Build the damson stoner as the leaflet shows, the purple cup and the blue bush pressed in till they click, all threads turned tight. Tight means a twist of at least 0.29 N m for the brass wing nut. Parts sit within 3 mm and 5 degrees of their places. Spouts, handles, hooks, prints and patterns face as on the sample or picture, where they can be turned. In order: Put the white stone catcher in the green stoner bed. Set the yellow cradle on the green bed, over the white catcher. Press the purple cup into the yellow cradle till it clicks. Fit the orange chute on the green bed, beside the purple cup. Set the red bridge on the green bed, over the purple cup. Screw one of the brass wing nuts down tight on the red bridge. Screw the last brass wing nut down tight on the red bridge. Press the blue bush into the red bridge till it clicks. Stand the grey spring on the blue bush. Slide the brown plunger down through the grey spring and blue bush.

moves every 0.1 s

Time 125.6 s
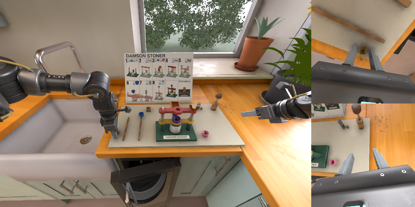C538 R608590346485574565597499523052e658542254 L450624341499600501521501402034e399534316

hold
L500501500e501494499
hold
hold
hold
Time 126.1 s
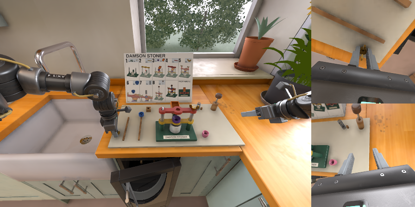C538 R608590346485574565597499523052e658542254 L450624341500600501521501402018e399532316

hold
hold
L499495500
L500490500500498500500
L502485500500491500500e503483496
L504484500499482500500e505480496
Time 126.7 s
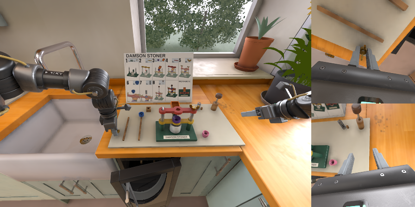C538 R609590346485574565597499523052e658542254 L450620341499600501528501404018e400530315

L508480501500472500500
L513478501500465500500
L518476501500459500500e516481499
L521476502500455500500e520479499
L523476502500454500500e522477498
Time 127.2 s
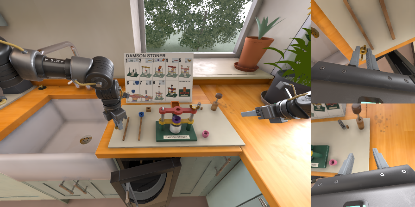C538 R609590346485574565597499523052e658542254 L457610342499600500579501438018e406521314

L524477502500453499500e522480498
L524477502500453499500e522483499
L525478503500453500500e522483498
L525478503500453500500e525484498
L526479503500453500500e525485498
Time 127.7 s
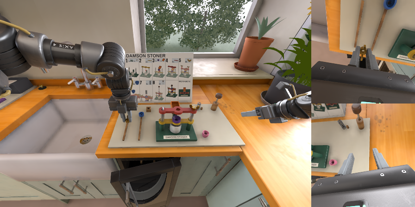C538 R609590346485574565597499523052e658542254 L469599343500600500600500509018e417512314

L527479502500452500500e525484496
L527480502500452500500e526487497
R500500499 L527481502500453500500e527486495
L527481502500453500500e526489496
L527481503500452500500e527488495
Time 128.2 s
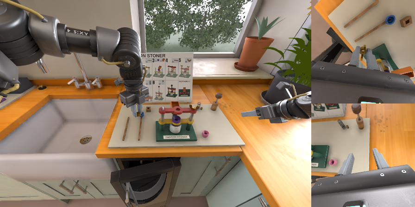C538 R609590346485574565597499523052e658542254 L482590344500600500565501576018e429506312

L527481503500453500500e527489494
L528482503500453500500e529490493
L529483502501453500500e530491493
L529483502501452500500e530493493
L529484503500453499500e531494493
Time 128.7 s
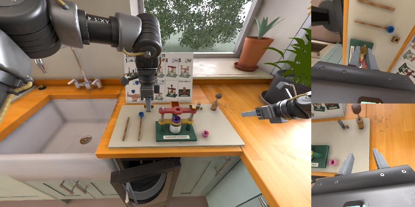C538 R609590346485574565597499523052e658542254 L495582346500600500493500600018e443501309

L528486503500455499500e531495492
L527488503500457500500e531496491
L524492502500463500500e528501495
L521495502500468500500e524503496
L517500502500474499500e518503497
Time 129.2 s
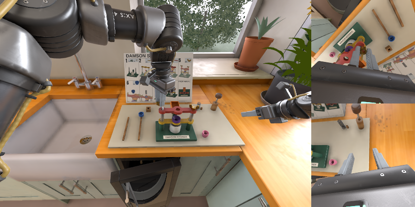C538 R608590346485574565597499523052e658542254 L507577347500600500436500577018e457501306

L512503502500479500500
L506504501500486500500
L502504500500491500500
L500503500
hold
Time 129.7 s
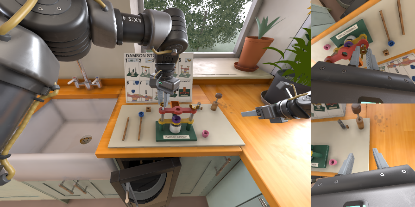C538 R609590346485574565597499523052e658542254 L510579347500600500423500564018e461502306

hold
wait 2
L500502498
L499503497
L499505497
L499505499500499500500
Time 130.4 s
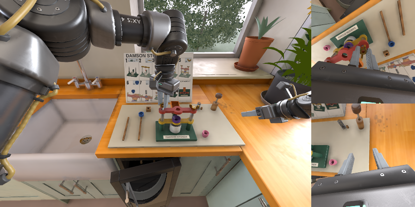C538 R609590346485574565597499523052e658542254 L509580347500600500423500564018e460503307

L499506500
L500505500
L500505500
L500505500
hold
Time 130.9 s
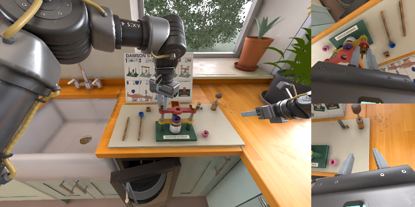C538 R609590346485574565597499523052e658542254 L509582347500600500423500563018e459504308

L499503500
hold
hold
L499503500500514500500
L499503500500530500500
L499503500500546500500
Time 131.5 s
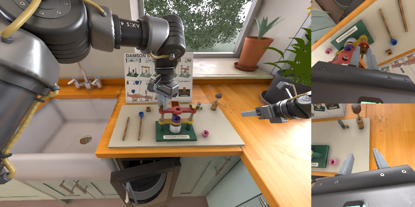C538 R609590346485574565597499523052e658542254 L509582347500600500434500575018e459503308

L499503500500554501500e503488491
L499503500500560501500
L499503500500561501500
L499503500500561501500
L499503500500562501500
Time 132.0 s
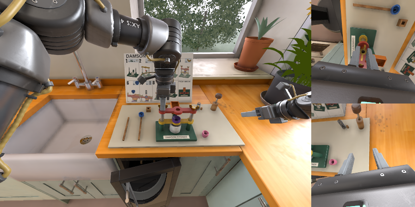C538 R609591346485574565597499523052e658543254 L509583347500600500520500598018e461499304

L499503500500562501500e503494493
L499503500500562500500e502497496
L499503500500562500500e500500499
L499503500500562500500e500501500
L499503499500561501500e499502502
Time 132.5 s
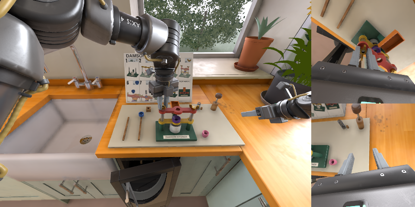C538 R609590346485574565597499523052e658542254 L509583347500600500593500537018e461496301

L499503499500561501500e500501502
L499503499500562501500e500500501
L499503499500562500500e500500500
L499503499500562500500e500501500
L499503500500562501500e499503502
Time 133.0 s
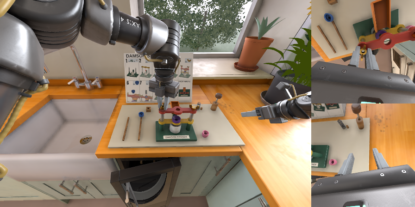C538 R609590346485574565597499523052e658542254 L509583347500600501582500443018e461496301

L499503500500562501500
L499503500500561501500e500501501
L499503500500561501500e500501501
L499503500499561501500e499503502
L499503500499561501500
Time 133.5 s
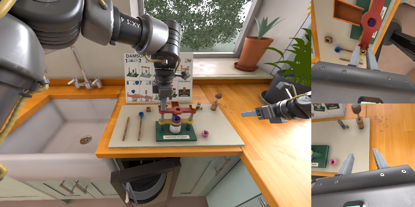C538 R609590346485574565597499523052e658542254 L509583347500600501498501400018e461497301

L499503500500560500500e500501500
L499503500500552500500e498502502
L499503500500542500534
L499503500500527501500
L499502500500514500500
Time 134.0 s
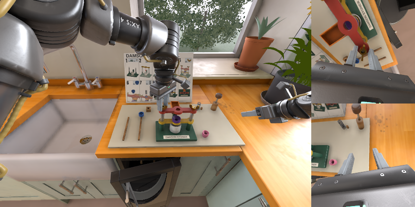C538 R609590346485574565597499523052e658542254 L509584347500600500430500429037e462496301

L500499499500493500500
L500499499500474500500
L500500500500457500500
L499500501500447500500
L499500500500441499500
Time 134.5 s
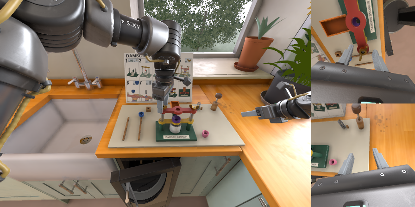C538 R609590346485574565597499523052e658542254 L509584347500600500466500406052e461498303

L499500500500440500500
L500500499500440500500
L500500499500441500500
L500500500500440500500
L499501500500440500500e498507505
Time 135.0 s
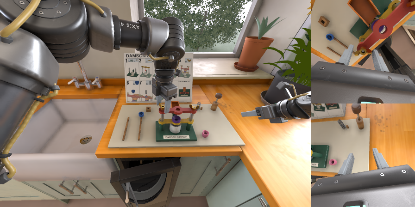C538 R609590346485574565597499523052e658542254 L509583347500600500560500420052e459504308

L500500500500440500500e500502501
L500500500500441500500e500499499
L500499499500440500500e500500500
L500500500500440500500e499500500
L500500500500440500500e499499499
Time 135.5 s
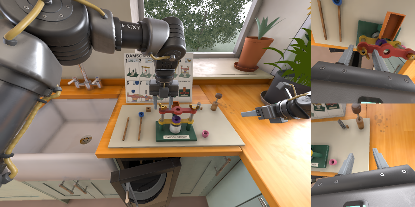C538 R609590346485574565597499523052e658542254 L509584347500600500600500504052e459505309

L499501500500440500500e499499499
L499500500500440500500e499501500
L500500500500439500500e499501500
L500499500500440499500e500500500
L500500499500440500500e499499499
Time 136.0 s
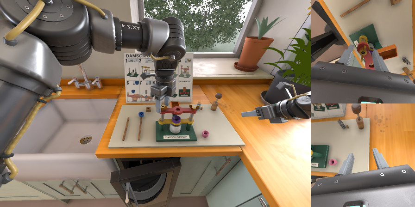C538 R609590346485574565597499523052e658542254 L509584347500600500552500585052e459505308

L499500499500440500500e499500500
L500500500500440500500e500500500
L500500500500440500500e500501501
L500500500500442500500e500500500
L500500500500449500500
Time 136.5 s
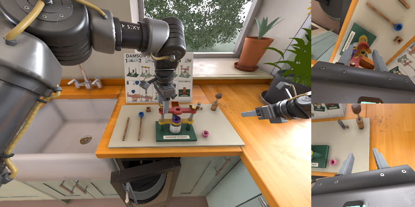C538 R609590346485574565597499523052e658542254 L509584347500600500459500591052e459505309

L499500500500460500483e499499499
L499500500500473500500
L499499500500485500500
hold
hold
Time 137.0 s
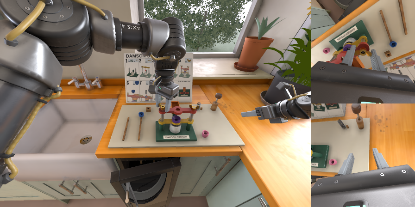C538 R609590346485574565597499523052e658542254 L509584347500600500426500567042e459505309

hold
hold
hold
L500500500500513500500
L500500500500529500500
L500500500500545500500e501489491
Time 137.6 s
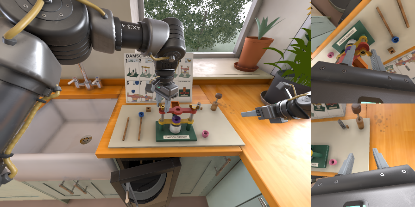C538 R609590346485574565597499523052e658542254 L509584347500600500442500582042e459504308

L500500500500554500500
L500500500500559500500
L500500500500560500500
L500500500500560500500
L500500500500560500500
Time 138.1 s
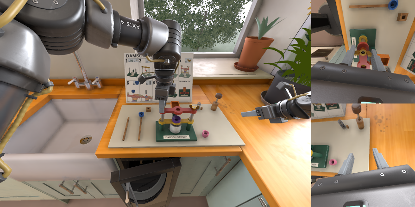C538 R609590346485574565597499523052e658542254 L509584347500600500533500595042e460499304

L500500499500561500500
L500500499500560500500e503495495
L500500499500559501500e501500499
L499500499501559501500e500501501
L499500499500560500500e500500500
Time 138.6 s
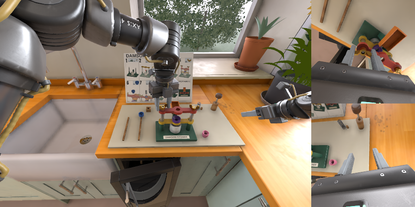C538 R609590346485574565597499523052e658542254 L509584347500600500597500526042e461497302

L499500499500561500500e500499499
L499500499500560500500e500500500
L499500499500560500500e500500500
L499500499500559500500e500501501
L499500499500561501500e500501501
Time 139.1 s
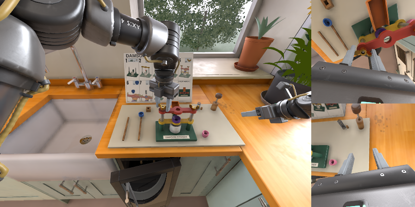C538 R608590346485574565597499523052e658542254 L510584347500600500575500434042e461497301

L498500499500560501500e500500500
L498500499500560500500e500500500
L498500499501560500500e500499499
L498500499501560500500e500499499
L498500500500560500500e501499499
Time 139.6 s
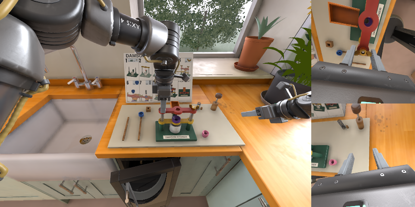C538 R608590346485574565597499523052e658542254 L510584346500600500487500401042e461497301

L498500500500558501500e500500500
L498500500501551500500
L498500500501540500511e499500501
L498500500500526500500
hold
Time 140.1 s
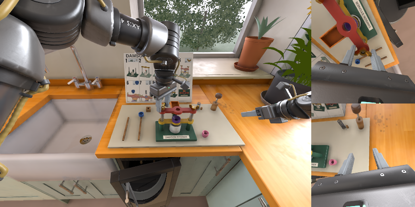C538 R608590346485574565597499523052e658542254 L509584346500600500428500430048e461497301

L498500500500492500500
L500500500500474500500
L500500500500457500500
L500500500500448500500
L500499500500443500500
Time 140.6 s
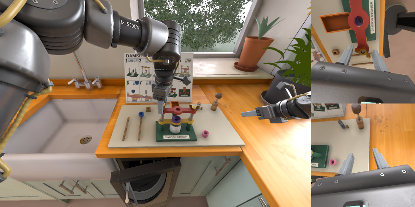C538 R608590346485574565597499523052e658542254 L509584346500600500475500403053e460499304

L500500500500442500500
L499500500500441500500
L499500500500442500500
L500500500500442500500e498508506
L500500500500442500500
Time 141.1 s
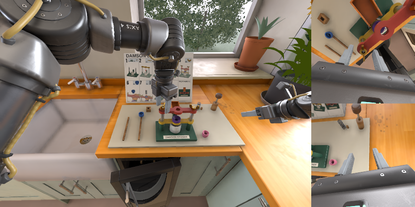C538 R609590346485574565597499523052e658542254 L509584347500600500564500424053e459504308

L500500500500441500500e500502501
L500500499500442500500e500499499
L499499499500441500500
L500499499500442500500e500500500
L500500500500442500500e501499499
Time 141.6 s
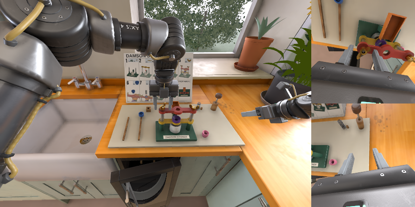C538 R609590346485574565597499523052e658542254 L509584347500600500600500508053e458505309

L500500500500441500500e501498498
L500500500500441500500e500500500
L499500500500442500500e500500500
L499500500500442500500e500499499
L499500500500442500500e500500500
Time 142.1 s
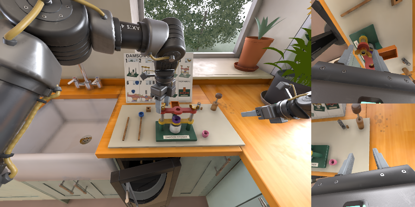C538 R609590346485574565597499523052e658542254 L509584347500600500551500586053e459505309

L500500500500441500500e500500500
L500500500500441499500e500499500
L500500500500441499500
L500499500500443500500e500500499
L500500500500450500500
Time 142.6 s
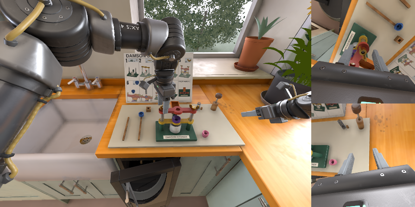C538 R609590346485574565597499523052e658542254 L509584347500600500460500592053e458505309

L499500500500461500460e501499499
L500500499500474500460
L499499500500485500460
L500500499500493500500
L499500500500498500471
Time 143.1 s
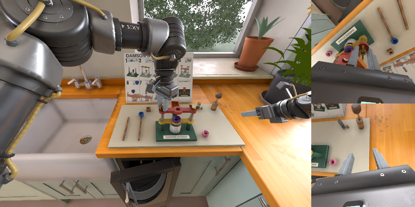C538 R609590346485574565597499523052e658542254 L509584346500600500433500574019e459505309

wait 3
L499500500500500500500
hold
hold
L500500500500514500500
L500500500500529500500
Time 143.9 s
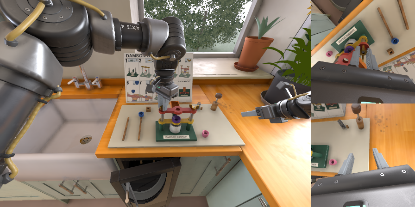C538 R608590346485574565597499523052e658542254 L509584347500600500436500577018e458505309

L500500500500544500500e502489492
L500500500500552500500
L500500500500557500500
L500500500500558500500
L500500500500559500500
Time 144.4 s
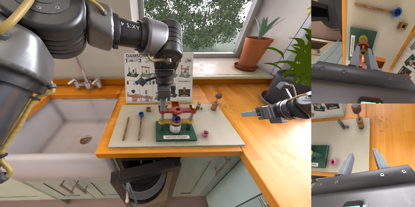C538 R609590346485574565597499523052e658542254 L509584347500600500513500599018e460501305

L500500500500559500500e506487488
L500500499501559501500e505490490
L499500499501559501500
L499500499500558500500e501498498
L499500499500559500500e499500500
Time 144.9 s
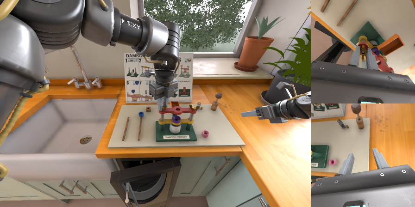C538 R608590346485574565597499523052e658542254 L509584347500600500588500547018e461497301

L499500499500559500500e499503503
L499500499500559500500e499502502
L499500499500558500500e500500501
L499500499500558500500e500500500
L499500499500558501500e501500500
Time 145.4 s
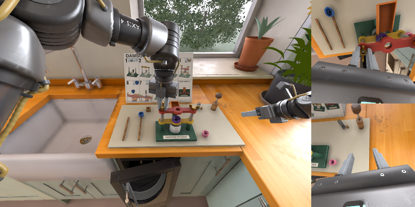C538 R608590346485574565597499523052e658542254 L509584347500600500589500455018e461497302

L499500499500559501500e500501501
L499500499500559501500
L499500499500558500500e500499499
L498500499500558500500e499501501
L498500499500558500500e498502502
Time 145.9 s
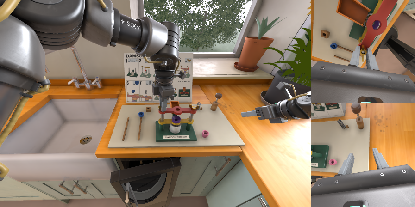C538 R608591346485574565597499523052e658542254 L509584347500600500516500401018e461497302

L498500500500559500500e500500500
L498500500500557500500e501499499
L498500500501549500500e501500500
L498500500501539500535e500501501
L499500500500526500500
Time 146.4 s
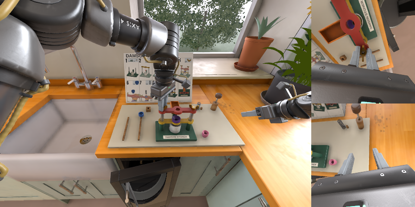C538 R608590346485574565597499523052e658542254 L509584346500600500436500423018e461497302

L499500500500513500500
L499500500500493500500
L500500500500474500500
L500500500500456500500
L500500500500444500500
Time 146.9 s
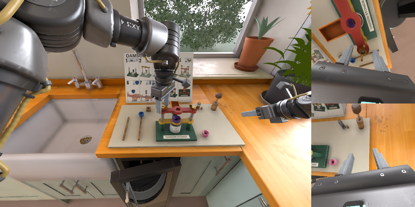C538 R609590346485574565597499523052e658542254 L509584347500600500451500413053e461498303

L499500500500439500500
L499500500500438500500
L500500499500438500500
L500499500500438500500
L500500500500438500500e499508506
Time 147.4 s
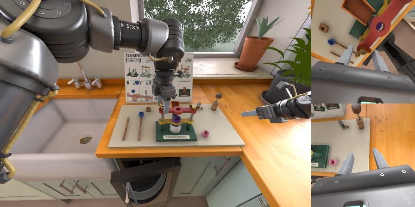C538 R609590346485574565597499523052e658542254 L509584347500600500547500412053e459504308

L500500500500437500500e500503502
L500500500500437500500e500500500
L500500499500437500500e500500500
L499500499500437500500e500499500
L499500499500437500500e500499499
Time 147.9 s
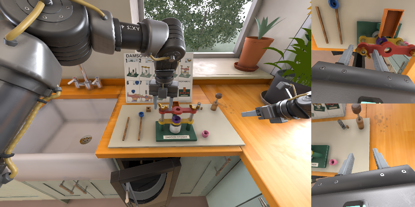C538 R609590346485574565597499523052e658542254 L509584346500600500600500495053e459505309

L500500500500438500500e500499499
L500499500500438500500e500500500
L500500500500437500500e500499499
L500500500500437500500e499501500
L500500500500436500500e499503501
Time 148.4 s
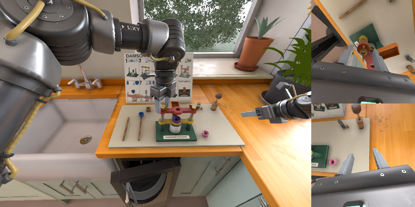C538 R609591346485574565597499523052e658542254 L509584346500600500558500582053e459505309

L500499500500437499500e499501501
L499500500500437500500e499499499
L499500500500437500500e500499499
L500500500500436500500e500500500
L500500500500439499500e500499500
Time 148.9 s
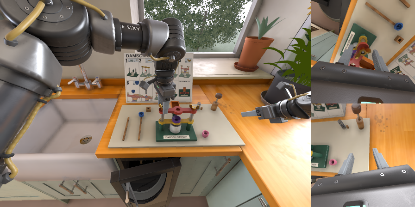C538 R609590346485574565597499523052e658542254 L509584347500600500460500592053e459505309

L500500500500447500500
L499500500500459500483
L500500499500474500500e499502501
L499500500500485500500
L499500500
